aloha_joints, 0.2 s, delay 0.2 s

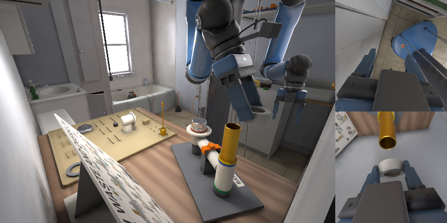R joints 5 22 106 23 -105 140, 607 -174 1133, 38 35 -86, -72 70 -3, 56. L joints -15 -22 130 0 -101 -25, 308 155 970, 11 -3 -99, -64 -77 -5, 70. Torso joints 816. Base. Camera 925 -355 1268, -92 0 -39, 0 100 -1
[-0.265, -0.391, 2.273, -0.003, -1.764, -0.434, 0.74, 0.080, 0.389, 1.849, 0.398, -1.832, 2.439, 0.60, 0.816, 0.000, 0.000, 0.000]

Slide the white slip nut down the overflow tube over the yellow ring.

[-0.265, -0.391, 2.273, -0.004, -1.764, -0.434, 0.74, 0.084, 0.375, 1.839, 0.402, -1.810, 2.485, 0.50, 0.816, 0.000, 0.000, 0.000]
